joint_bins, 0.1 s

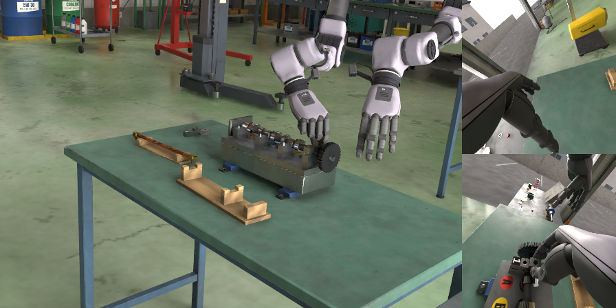R joints 19 3 84 36 -82 -39, 534 -186 147, -14 14 -98, 72 69 0, 4, tips 14 32 124, 21 59 126, 5 45 63, -12 43 56, -28 40 51. L joints 59 -18 21 157 46 -156, 706 -47 209, 0 0 -100, -100 0 0, 96, tips 15 12 123, 26 -105 124, 5 -106 125, -16 -106 122, -40 -102 103. Torso joints 620. Base. Camera 1997 36 609, -90 -28 -33, -32 95 6

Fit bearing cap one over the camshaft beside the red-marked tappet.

128 128 126 128 130 127 0 128 128 128 128 128 128 128 128 128 128 128 128 128 128 128 128 128 128 128 128 128 255 128 128 128 128 128 128 128 128 128 128 128 128 128 128 128 128 128 128 128
